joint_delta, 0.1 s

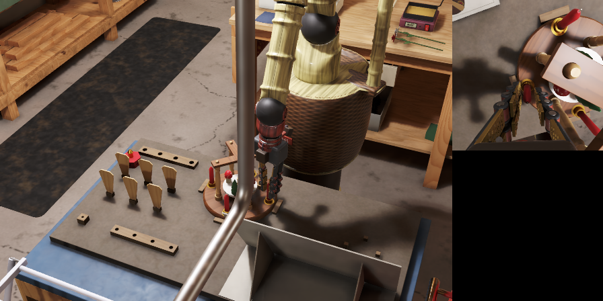R joints -18 12 43 95 0 30 17, 504 157 98, -1 0 -100, 1 -100 0, 24. Torso joints 290. Base. Camera 1538 907 1245, -59 -52 -62, -65 76 -3

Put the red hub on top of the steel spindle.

R500498499501500501500500 B500500500
